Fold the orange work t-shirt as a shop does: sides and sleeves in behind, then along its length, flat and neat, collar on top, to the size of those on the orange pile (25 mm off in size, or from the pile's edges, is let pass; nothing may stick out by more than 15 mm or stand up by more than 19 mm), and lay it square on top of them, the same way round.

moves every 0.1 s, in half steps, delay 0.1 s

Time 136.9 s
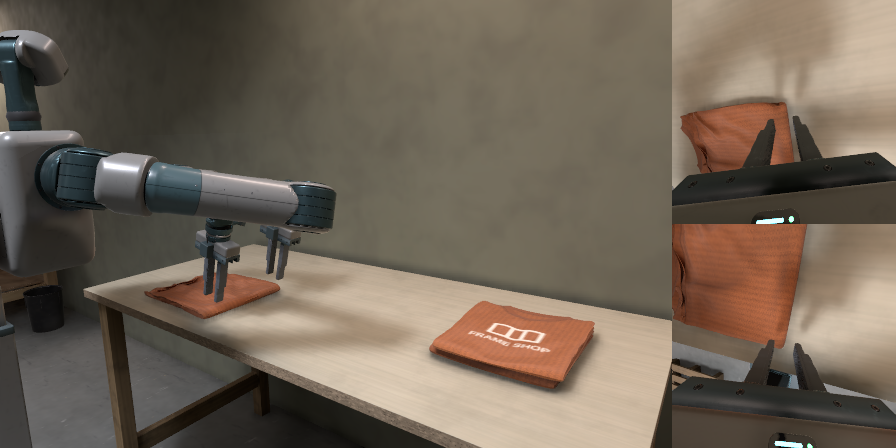C511 R415610567481597516575525439036e486538496 L451609612481597515575524439033e379534616

R499498498
hold
hold
hold
R492506505499500498497 L495504503
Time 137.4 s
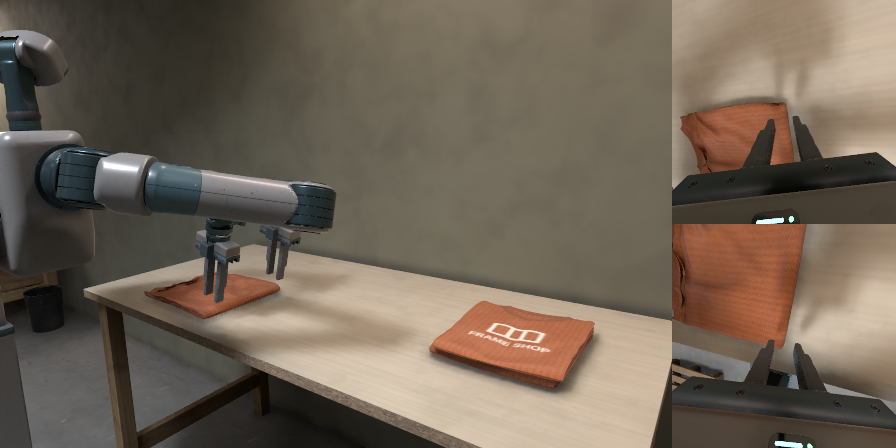C511 R415610567481597516575525439036e486538496 L451609612481597515575524439033e379534616

R487514509 L490514507
R481524515 L488524510
R479532519500500500500 L484530513500500500497
R479536516 L486534511
R483536514 L487536509
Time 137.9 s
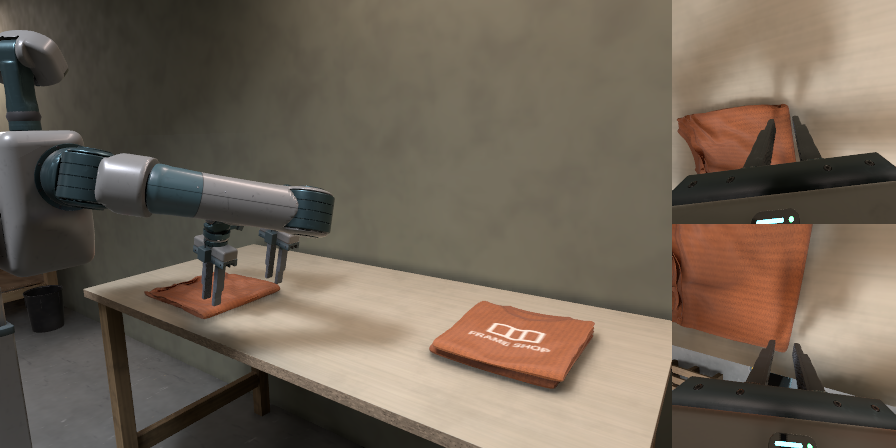C511 R412615570481597515576524439033e485542501 L449614614481597515575524439030e378537617

R487534509500500500497 L489534505
R492532505500500500497 L492532503
R494528502 L494528502
R496524501 L496524501
R498518501e499508498 L497518499
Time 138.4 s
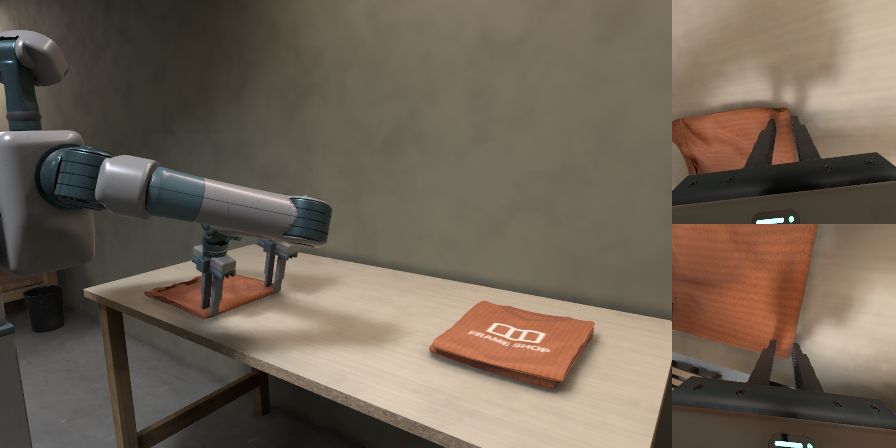C511 R410622571481597515576524439030e483547503 L448622615481597515575524439030e377541617

R497514499e500502500 L497512499
R497508499 L497506499
hold
hold
hold
R497500502500500500497 L496500501500500500497
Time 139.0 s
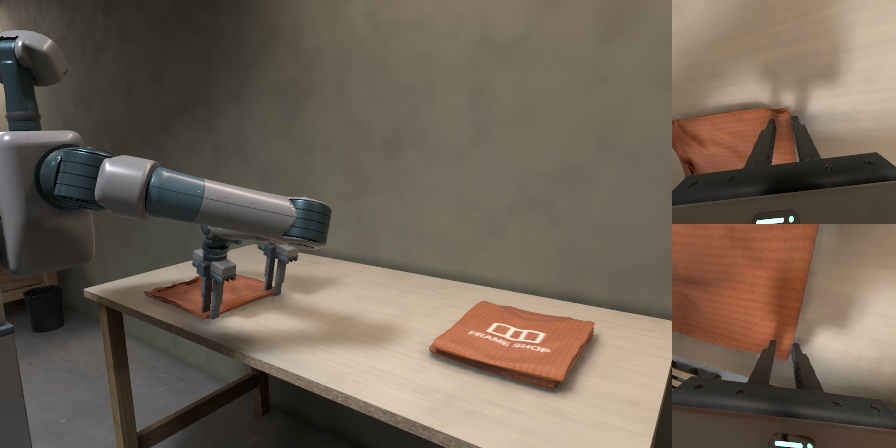C511 R410623571481597515576524439030e483547503 L448623614481597515575524439030e377542616

R495500503500500500494 L494500502500500500504
L493500504
R494500502500500500496 L493500504500500500505
R492500503 L493500504
R493500504500500500495 L492500503500500500506
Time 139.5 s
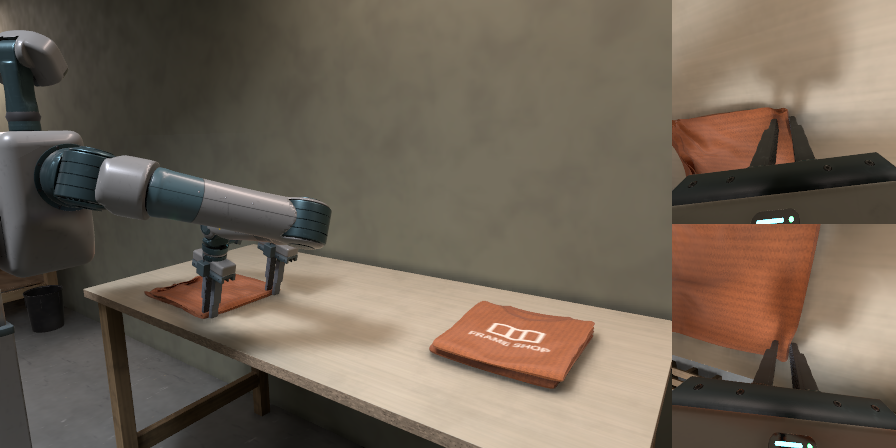C511 R410623571481597515575525439022e483547503 L448623615481597516575525439021e377542617

R493500504 L491500504
R493500504500500500495 L492500505499500498505
L492500505
R492500503499500498492 L492502505500500500490
R492500503499500498492 L492502503500500500493
